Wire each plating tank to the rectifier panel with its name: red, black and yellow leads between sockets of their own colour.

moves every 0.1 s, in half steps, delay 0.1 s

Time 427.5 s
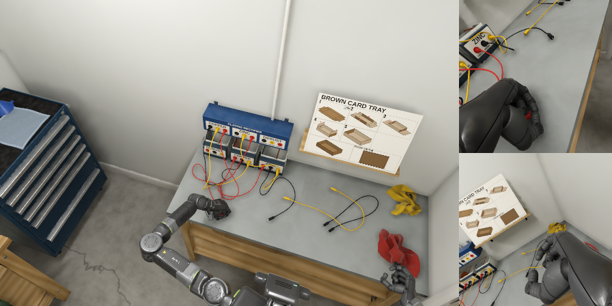C554 R632810341446542573580501560010t517529606i518564608m506543574r490540566l478539559e644836227 L483904436511598482413500451000t518461604i520449606m507457571r490460564l479461557e411843374

L501490499t501494498i500505498m500500497r500500497
L506486489t501498500i499502500m500500497l500500498e498508491
L513486478m500500497r500499498l500499498e495512486
L520490466m500499499l500499499
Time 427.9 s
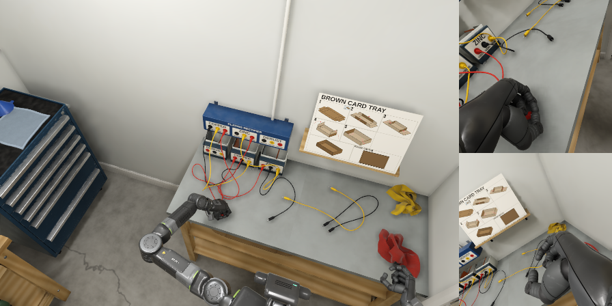C554 R632810341446542573580500560010t517529606i518564608m506543574r490540566l478539559e644836227 L483903435511598482413500450000t518461605i520449607m507457568r490460561l479460555e411843373

L525490462t501497499i500503499
L525494456m500499499r500499499
L525496456m500500498r500499498l500500499
L523502463499500501500t500496498l500499498
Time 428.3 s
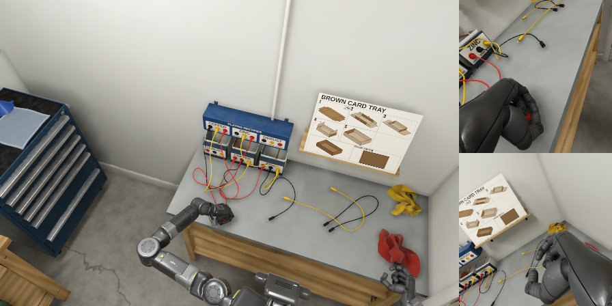C554 R632810341446542573580500560010t517529606i518564608m506543574r490540566l478539559e644836227 L488901427511598482413500450000t518461606i519449608m507456566r490459559l479459554e409845370

L514508477m500500498r500499498
L508510490
hold
L500502500
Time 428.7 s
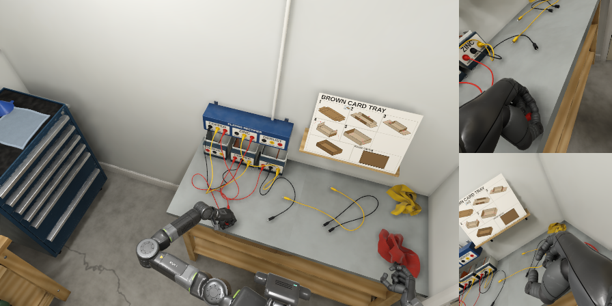C554 R632810341446542573580500560010t517529606i518564608m506543574r490540566l478539559e644836227 L490903423510598482413500450000t518461606i519449608m507456564r490458557l478458552e408846369

hold
hold
hold
hold
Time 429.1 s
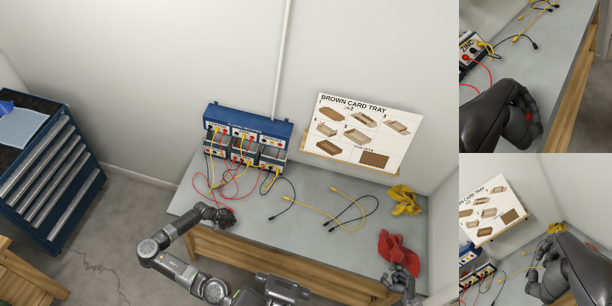C554 R632810341446542573580500560010t517529606i518564608m506543574r490540566l478539559e644836227 L490903423510598482413500450000t518461606i519449608m507456564r490458557l478458552e408846369

L500500500
hold
hold
Lt500498499i500502499
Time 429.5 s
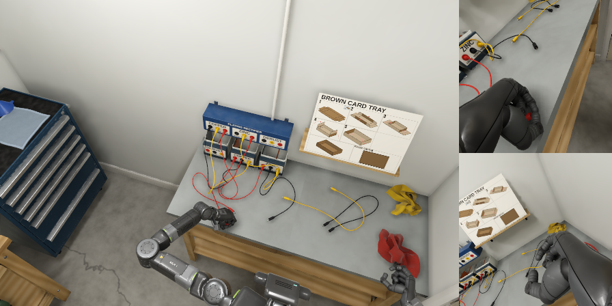C554 R632810341446542573580500560010t517529606i518564608m506543574r490540566l478539559e644836227 L490903423510598482413500450000t518461606i519449608m507456564r490458557l478458552e408846369

Lt501500500i500501500
Lt500501500i500499500
Lt500502500i500498500
Lt500503500i500497500
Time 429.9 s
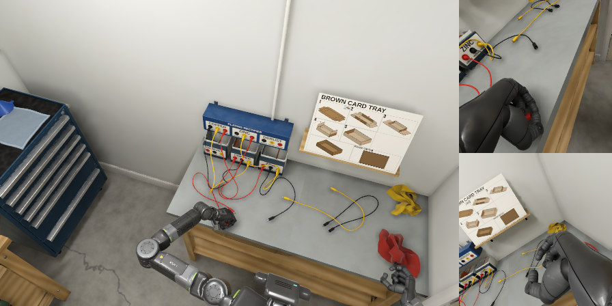C554 R632810341446542573580500560010t517529606i518564608m506543574r490540566l478539559e644836227 L490903423510598482413500450000t518462606i519449608m507456564r490458557l478458552e408846369

L501500501t500503500i500496500
Lt500508501i499489500m500501504r500502502l500501501
Lt500508501m500500506r500501504l500502505
Lt500505500i499492500m500501507
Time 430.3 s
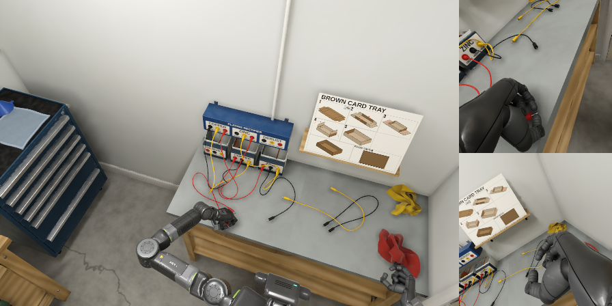C554 R632810341446542573580500560010t517529606i518564608m506543574r490540566l478539559e644836227 L490903423510598482413500450004t518468606i519441608m507456566r490459558l478459552e408845369

Li499497500m500500506r500500503l500501502
L500494500r500500502l500500502
L500488500r500500502
L499478501m500500501r500500502
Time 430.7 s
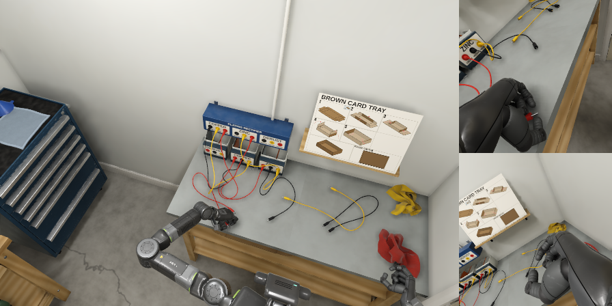C554 R632810341446542573580500560010t517529606i518564608m506543574r490540566l478539559e644836227 L490903423510598482413500450010t518471606i518436608m507457573r490459562l478460557e408845369

L494472503497500497500r500500502l501500502
L487468506489500494500r500500502
L477468510478500487500
L470468514473500484500r500501501
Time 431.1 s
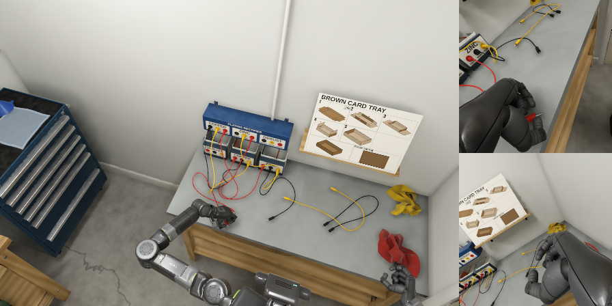C554 R632810341446542573580500560010t517529606i518564608m506543574r490540566l478539559e644836227 L488898424513597477413500450010t518471606i518436608m507457574r490459565l479460559e408846368

L467472514470500481500r500501501
L471476513473500484500
L478482509479500489500
L488488505489500494500
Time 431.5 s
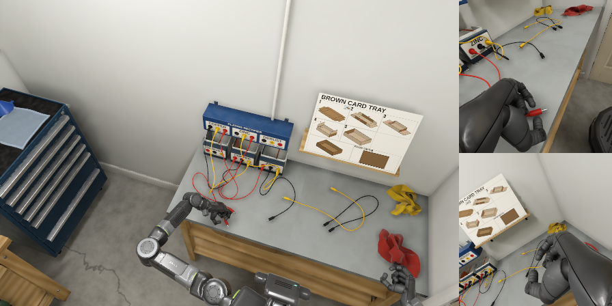C554 R632810341446542573580500560010t517529606i518564608m506543574r490540566l478539559e644836227 L483892426523589460413500450010t518471606i518436608m507457574r490460566l479460559e409845370

hold
hold
hold
L496500487
L493500471e489520472
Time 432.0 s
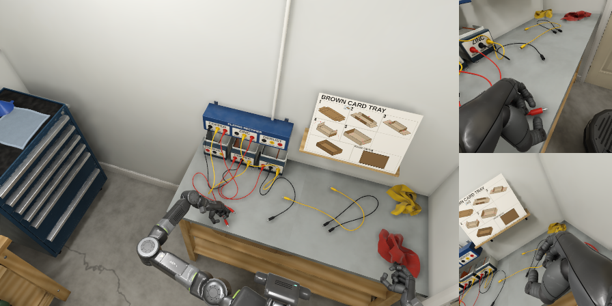C554 R632810341446542573580500560010t517529606i518564608m506543574r490540566l478539559e644836227 L482891426525587457413500450010t518471606i518436608m507457574r490460566l479460559e409845370

L483500448
L479498435
L481498439
L487498455
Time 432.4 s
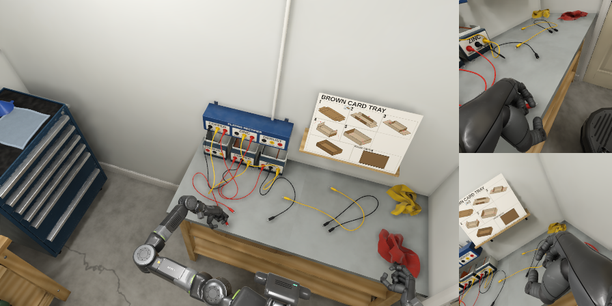C554 R632810341446542573580500560010t517529606i518564608m506543574r490540566l478539559e644836227 L479891418525587457413500450010t518471606i518436608m507457574r490460566l479460559e405849362

L493500477
hold
hold
hold
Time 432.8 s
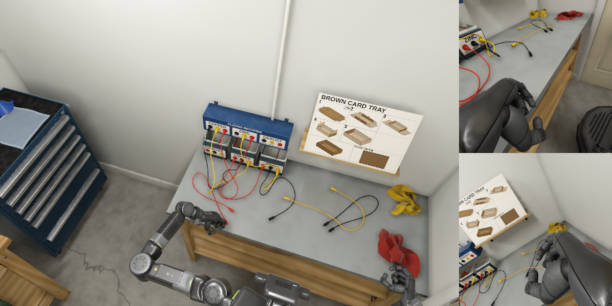C554 R632810341446542573580500560010t517529606i518564608m506543574r490540566l478539559e644836227 L477891411525587457413500450010t518471606i518436608m507457574r490460566l479460559e403852356

hold
B504501500
B515504500
B531508500
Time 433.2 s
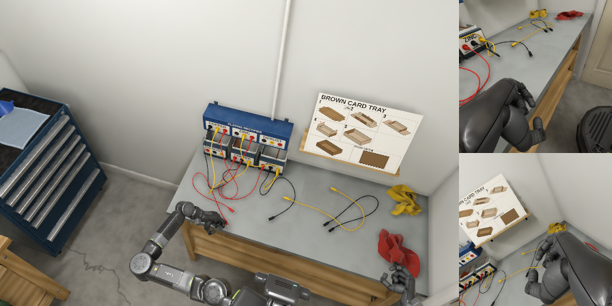C554 R632810341446542573580500560010t517529606i518564608m506543574r490540566l478539559e644836227 L477891412525587457413500450010t518471606i518436608m507457574r490460566l479460559e404852357

B544511499
L505504512 B552513499
B551513499
B544511500
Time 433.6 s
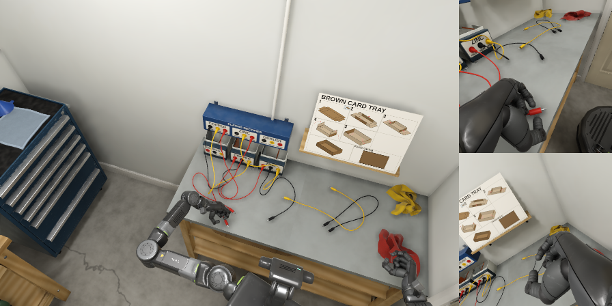C554 R638810357446542573580501559010t517529606i518564608m506543574r490540566l478539559e650836243 L483892429524587457413500450010t518471606i518436608m507457574r490460566l479460559e409851374

B530507500
B513503500
hold
hold
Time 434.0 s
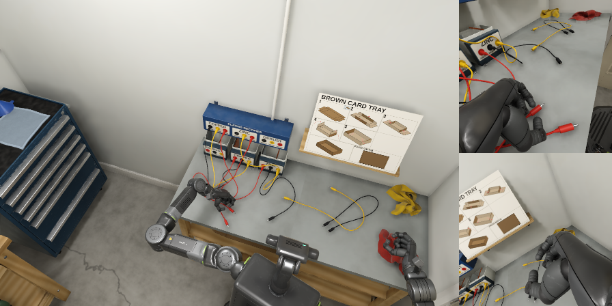C554 R643810372446542573580501559010t517529606i518564608m506543574r490540566l478539559e654837256 L488892443524587457413500451010t518471606i518436608m507457574r490460566l479460559e414852386

hold
hold
hold
hold
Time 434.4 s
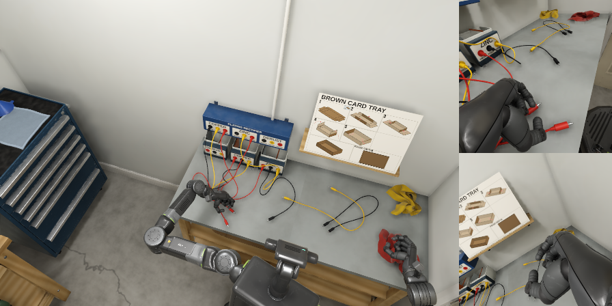C554 R642810369446542573580500559010t517529606i518564608m506543574r490540566l478539559e654836256 L487891441525587457413500451010t518471606i518436608m507457574r490460566l479460559e414851386

hold
hold
L498492491500502500500
L494486481
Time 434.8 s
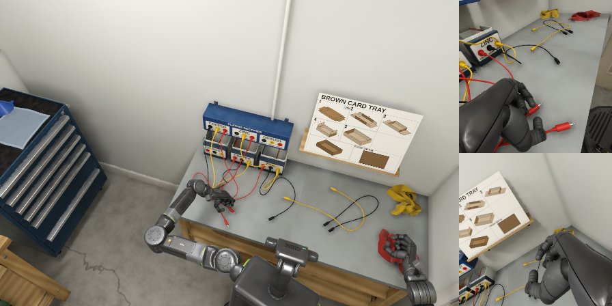C554 R642810370446542573580500559010t517529606i518564608m506543574r490540566l478539559e654836256 L487891441525587457413500451010t518471606i518436608m507457574r490460566l479460559e414851386

L485476462500506500500
L477470445500508500500
L475484436499510499500
L476504438497510500500e493520450
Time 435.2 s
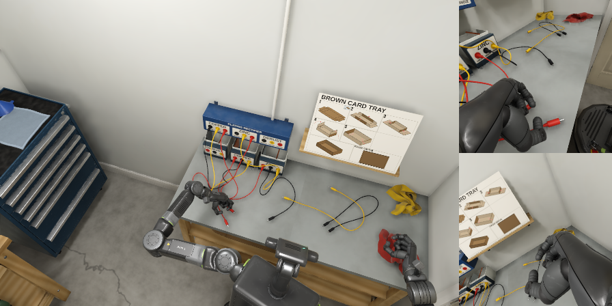C554 R642810370446542573580500559010t517529606i518564608m506543574r490540566l478539559e654836256 L485888435523587457411500454010t518471606i518436608m507457574r490460566l479460559e412853380

L484522461497508500500
L494524484
L499518499
hold
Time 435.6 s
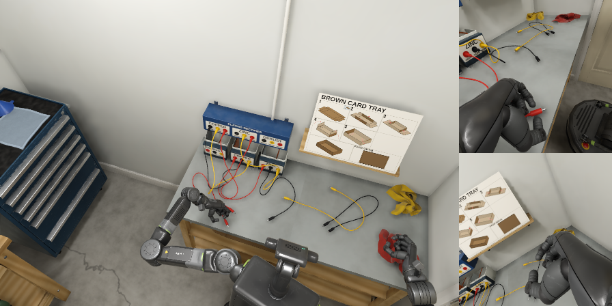C554 R642810369446542573580500559010t517529606i518564608m506543574r490540566l478539559e654836256 L481890426521587455409500458010t518471606i518436608m507457574r490460566l479460559e411856373

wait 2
R501500501
hold
L503498503
hold
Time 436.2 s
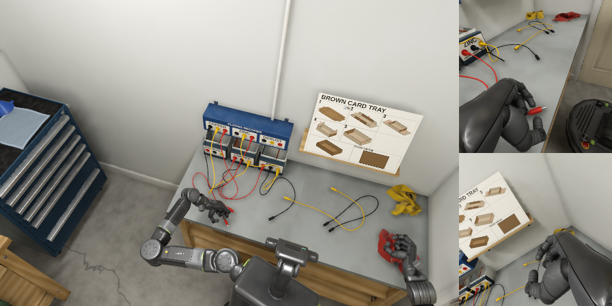C554 R642810370446542573580500559010t517529606i518564608m506543574r490540566l478539559e654836256 L481891426521586455409500458010t518471606i518436608m507457574r490460566l479460559e411856373

hold
hold
L507508505
L514518506
L523532511
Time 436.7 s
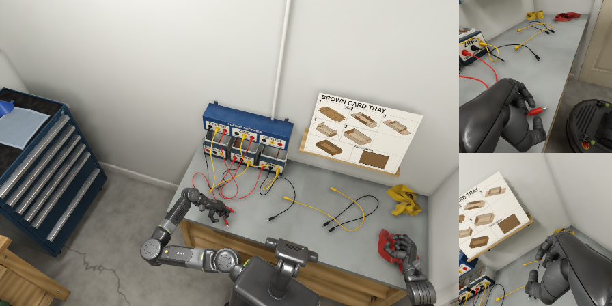C554 R642810370446542573580500559010t517529606i518564608m506543574r490540566l478539559e654836256 L481891426521586455409500458010t518471606i518436608m507457574r490460566l479460559e411856373

L528538513
L523538511501500501500
L517534507
L508528503
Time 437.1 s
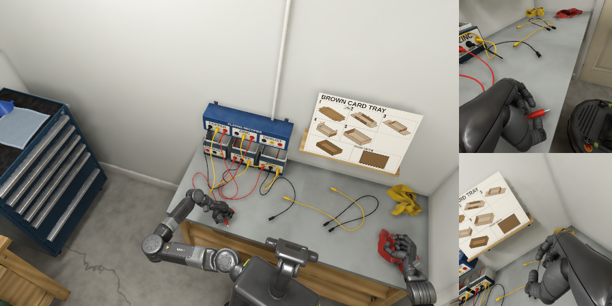C554 R642810370446542573580500559010t517529606i518564608m506543574r490540566l478539559e654836256 L486898428521587454409500458010t518471606i518436608m507457574r490460566l479460559e412854378

L504522502e501506501
L501516501
L501514501
hold
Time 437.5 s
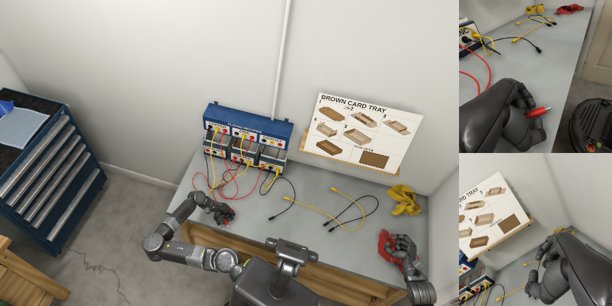C554 R642810370446542573580500559010t517529606i518564608m506543574r490540566l478539559e654836256 L487903429521587455409500458010t518471606i518436608m507457574r490460566l479460559e412855379

L500506500
hold
Lt499499501
hold
Lt499495501i500504501
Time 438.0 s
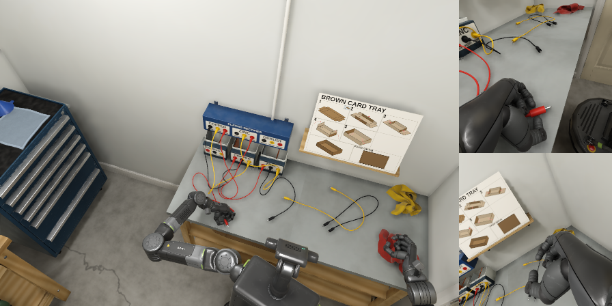C554 R642810370446542573580500559010t517529606i518564608m506543574r490540566l478539559e654836256 L487904429521587455409500458009t518471606i518436607m507457574r490460566l479460559e412855379

hold
hold
Li500505500
Lt499498500
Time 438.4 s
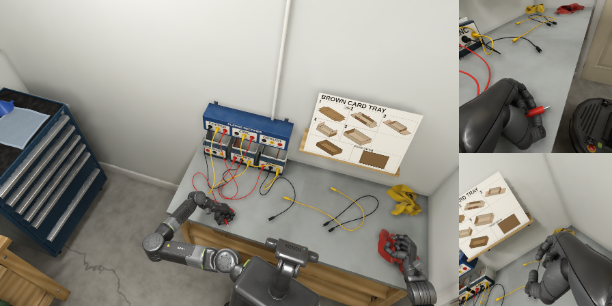C554 R643810369446542573580500559010t517529606i518564608m506543574r490540566l478539559e654836256 L487903429521587455409500458004t519467606i518439608m507457574r490460566l479460559e412855379

Li501505500
Lt499500499i500501499
Lt500495497i501505497m500500498r500499498l500500498
Lt500491495i501508495m500500497r500500497
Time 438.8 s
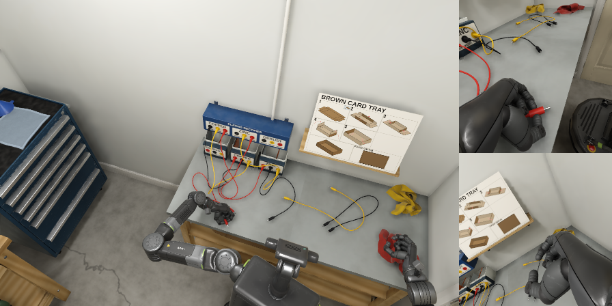C554 R643810369446542573580500559010t517529606i518564608m506543574r490540566l478539559e654836256 L487904429521587455409500458002t519467606i519442607m507457573r490460566l479460559e412855379

Lt500490495i502509496m500500497l501500497
L499498501t500490495i502509496m500500497r500500497
L499490501t500490496m500500497r500500497l501499498
L500480500i501510496m500500497l500500498
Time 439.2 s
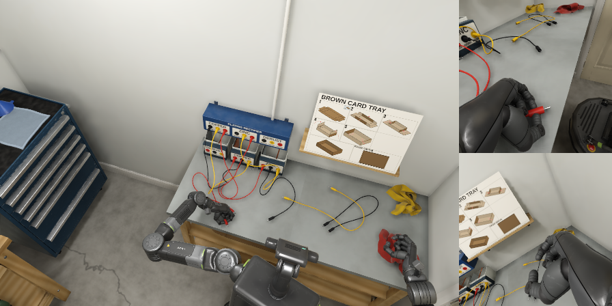C554 R642810370446542573580500559010t517529606i518564608m506543574r490540566l478539559e654836256 L487904429521587455409500458000t518465605i520443607m507457570r491460562l479460556e412855379

L500472500497498500500t500494497i500507497m500500497r500500497l500500498
L500462500497496500500t501497499i500504499m500500497l500500498
L500448500496492498500t501496498m500500497r500499497l500499498
L500432500492484497500m500500497l500499498e498506486
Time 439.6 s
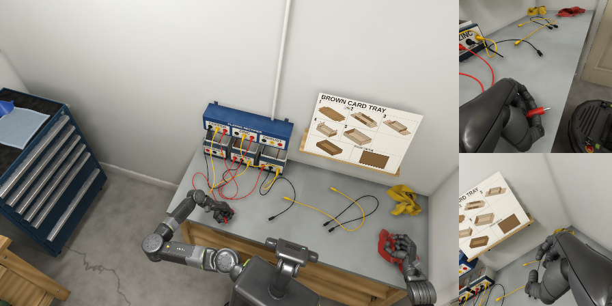C554 R642810370446542573580500559010t517529606i518564608m506543574r490540566l478539559e654836256 L486898429522586455410500456001t518466606i519443608m507457566r491460559l479460553e412854378

L500420500488476492500m500499498r499499498e497508479
L500412500485470489500e498512477
L500406500485468489500m500499499r499499499l500499499
L500406500485466489500
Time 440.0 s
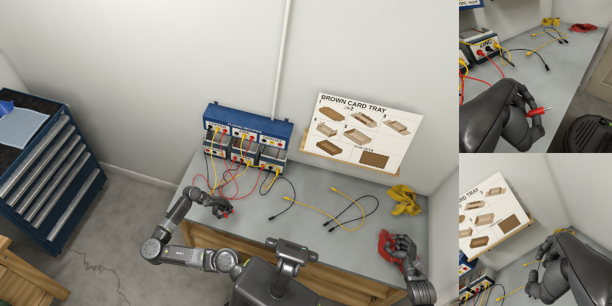C554 R642810370446542573580500559010t517529606i518564608m506543574r490540566l478539559e654836256 L487882428534581452419500442002t518466606i519443608m507456563r490459557l479459552e411856374

L500404500486466488500r500498499
L501408499486468488500t501495498i501505497
L500416500489470488500t501493497i501506496e499502487
L503428500491474490500t501492496i501507495e499504490
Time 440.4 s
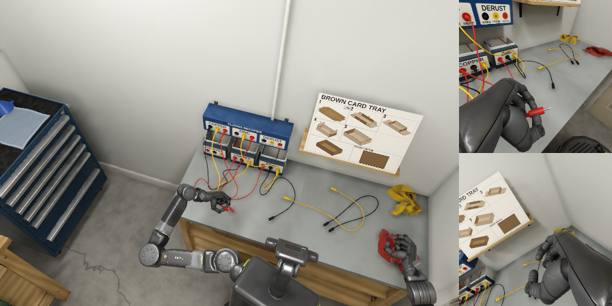C554 R642810370446542573580500559010t517529606i518564608m506543574r490540566l478539559e654836256 L487864428550574455433500425002t518466606i519443608m507455563r490457556l478458551e411856370

L501446501492480491500t501491496i501508496e500508494
L501466501495488494500t502490495i502509495e499500496
Lt501491496i501508496
Lt501495498i501504498
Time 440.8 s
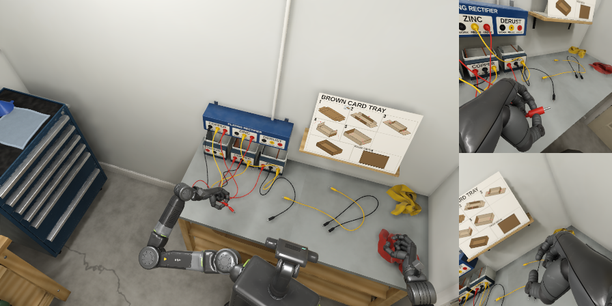C554 R642810370446542573580500559010t517529606i518564608m506543574r490540566l478539559e654836256 L487854428559569459443500418001t518465606i519443607m507455563r490457556l478458551e411856368

Lt501496498i501503498
hold
hold
hold
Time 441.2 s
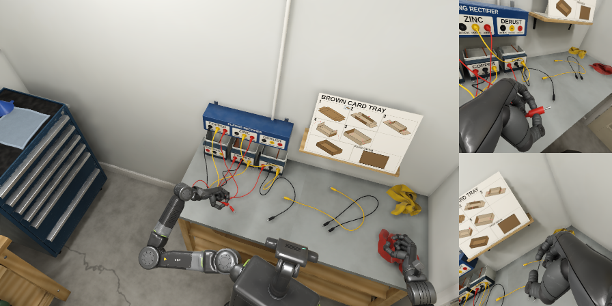C554 R642810370446542573580500559010t517529606i518564608m506543574r490540566l478539559e654836256 L487854428559569459443500418002t519465606i519442607m507455563r490457556l478458551e410856368

L501498501
hold
L503500500i500505498
L507512499501500501500t501494497i501506497
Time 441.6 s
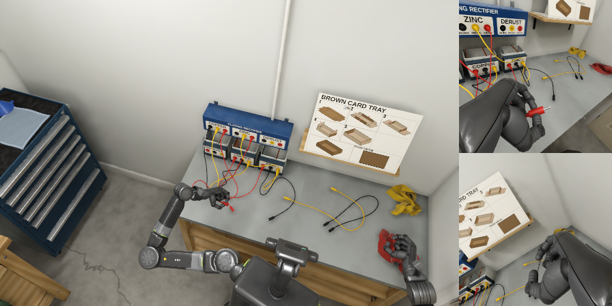C554 R642810370446542573580500559010t517529606i518564608m506543574r490540566l478539559e654836256 L487854428559569459443500418002t519465606i519442607m507455563r490457556l478458551e410856368

L514526498503500506500
L526546496505502509500t500493497i501507497
L534560493508502512500e500504492
L540570491509502513500
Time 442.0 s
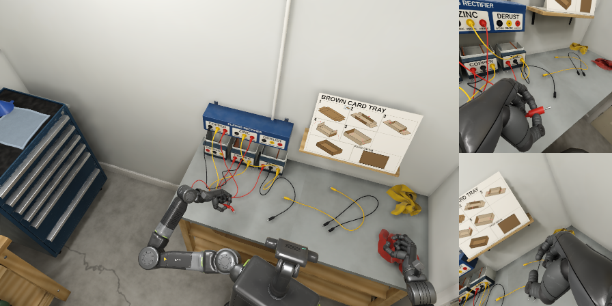C554 R642810370446542573580500559010t517529606i518564608m506543574r490540566l478539559e654836256 L490860428556572460442499418001t518465606i519443607m507455563r490457556l478458551e410856367

L543574491511502512500t502491496i502509495
L544576490509502513500t502489495i502510494
L549574488509500513500t502488494i502511494e497490505
L556564485508500512500t502486493i503513493e498486518
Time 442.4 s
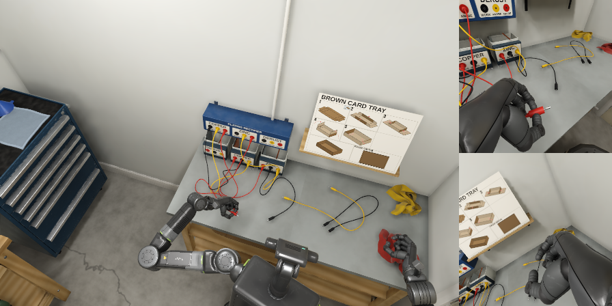C554 R642810370446542573580500559010t517529606i518564608m506543574r490540566l478539559e654836256 L498875426549579464441499419001t519465606i519443607m507455563r490457556l478458551e410855367

L563554481508500509500t502485492i503514492e500484530
L573536477505498506500t502484491i503515491e502478544
L574522474
L558506480
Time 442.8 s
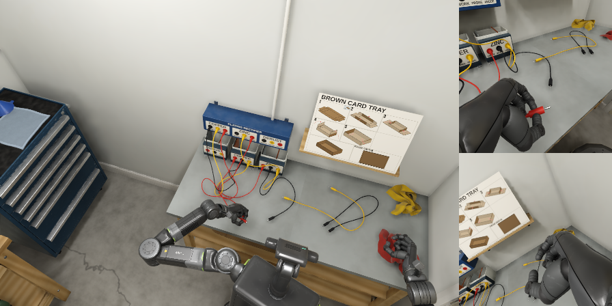C554 R642810370446542573580500559010t517529606i518564608m506543574r490540566l478539559e654836256 L511885422545583467442500419001t519465606i519443607m507455563r490457556l478458551e410852372

L530498492t501488494i502511493
Lt501493497i501507496m500499499r500499499l500500499
hold
hold
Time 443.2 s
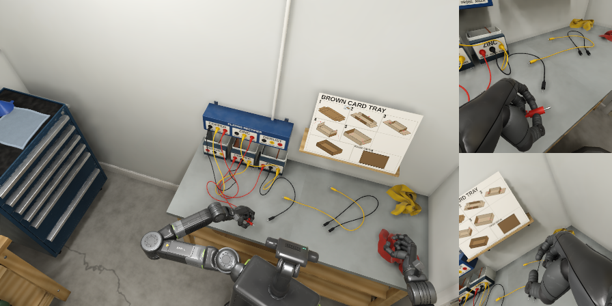C554 R643810370446542573580500559010t517529606i518564608m506543574r490540566l478539559e654836256 L516885420545584468442499419001t519465606i519443608m507455562r490457556l478458551e411849378

hold
hold
hold
hold
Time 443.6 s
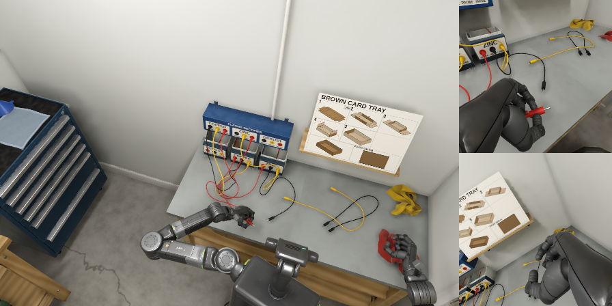C554 R642810370446542573580500559010t517529606i518564608m506543574r490540566l478539559e654836256 L516885420545583468442500419002t519465606i519443608m507454562r490456555l478458550e411849378

hold
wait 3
L501500501 B499500500
L503500506 B498500500
L502500509 B496499500
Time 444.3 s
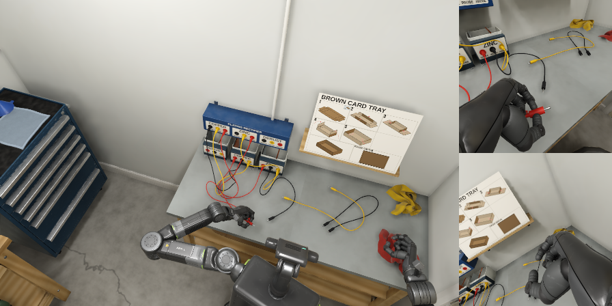C554 R642810370446542573580500559010t517529606i518564608m506543574r490540566l478539559e654836256 L516885420545583468442500419002t519465606i519443608m507454562r490456555l478458550e411849378

L505498512 B494499500
L506498513 B492498500
L508498517 B491498500
L507500523 B489497500
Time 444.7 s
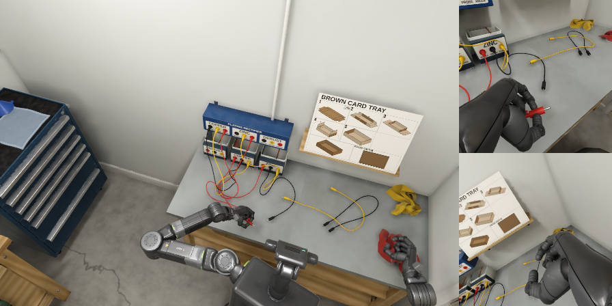C554 R642810368446542573580501559010t517529606i518564608m506543574r490540566l478539559e653836254 L516885420545583468442500419002t519465606i519443608m507454562r490456555l478458550e411849379

L510500526500498500500 B488498500
L510498526 B487497500
L511498528 B486497499
L512498532 B484497499
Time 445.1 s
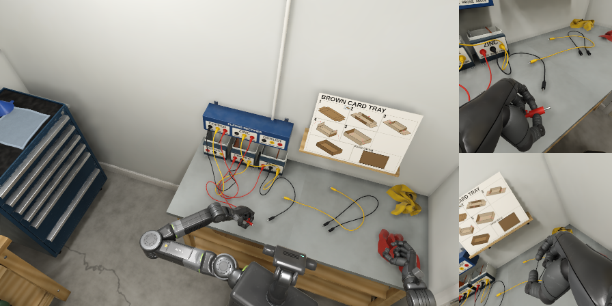C554 R640810363446542573580500559010t517529606i518564608m506543574r490540566l478539559e652836249 L516885419545583468443499418002t519465606i519443608m507454562r490456555l478458550e410847379

L512498532 B484497500
L510498532 B484496500
L511500533 B484496500
L514500533 B484497500
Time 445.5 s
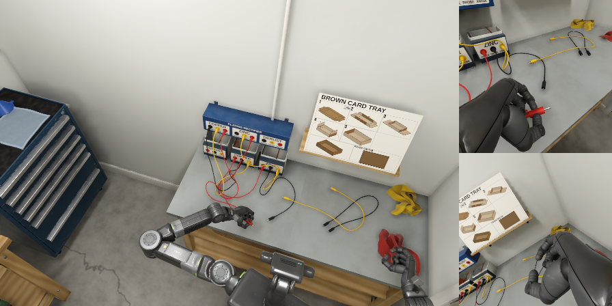C554 R637810356446542573581500559010t517529606i518564608m506543574r490540566l478539559e649836243 L516885419545583468442500418002t519465606i519443608m507454562r490456555l478458550e410846378

L514500533 B484497500
L511500533 B484497499
L511498530 B485497499
L511498528 B486497500
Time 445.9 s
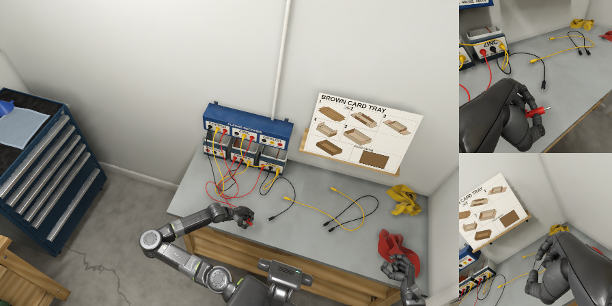C554 R635810350446542573581500559010t517529606i518564608m506543574r490540566l478539559e646836236 L516886419545583468442499418002t519465606i519443608m507454562r490456555l478458550e411844378

L510498526 B487497500
L509500525 B488497500
L509500522 B489498500
L509498519 B491498500
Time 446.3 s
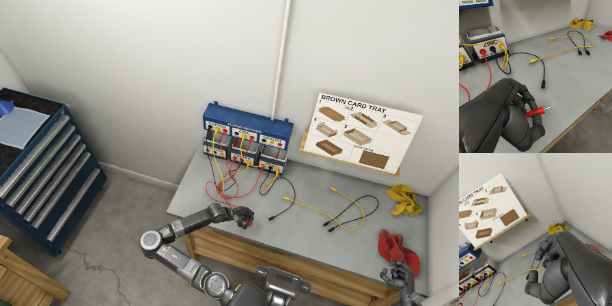C554 R633810344446542573581500559010t517529606i518564608m506543574r490540566l478539559e644836231 L516885419545583468442500418002t519465606i519443608m507454562r490456555l478458550e411843377

L506498516 B493499500
L504500513 B495499500
L502500509 B496499500
L503500506
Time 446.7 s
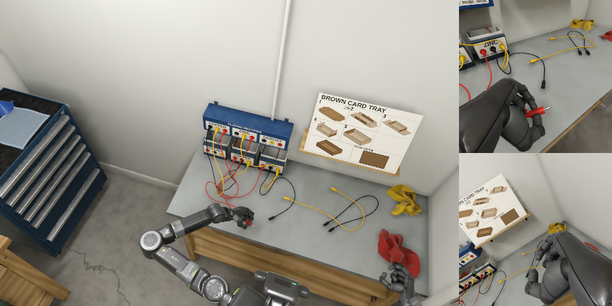C554 R631810341446542573581500559010t517529606i518564608m506543574r490540566l478539559e643836228 L516885419545583468442500418002t519465606i519443608m507454562r490456555l478458550e411842376

hold
hold
hold
hold
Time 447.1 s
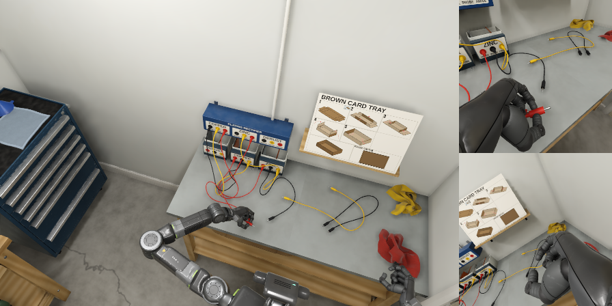C554 R631810341446542573581500559010t517529606i518564608m506543574r490540566l478539559e643836227 L516885419545583468442500418002t519465606i519443608m507454562r490456555l478458550e411842376

hold
L510494496
L523488490499498499500
L543478483497496497500
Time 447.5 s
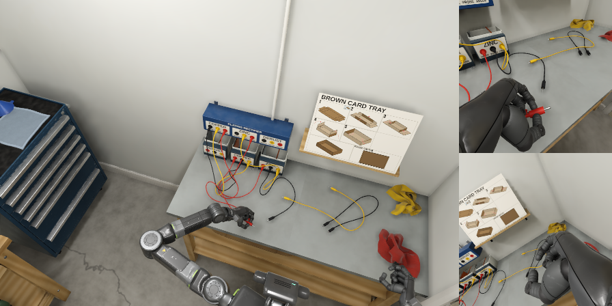C554 R631810341446542573581500559010t517529606i518564608m506543574r490540566l478539559e643836227 L516885419545583468443500418002t519465606i519443608m507454562r490456555l478458550e412842377

L557472476497496494500
L565466474496496493500
L568464471496496493500
L568462471496494493500
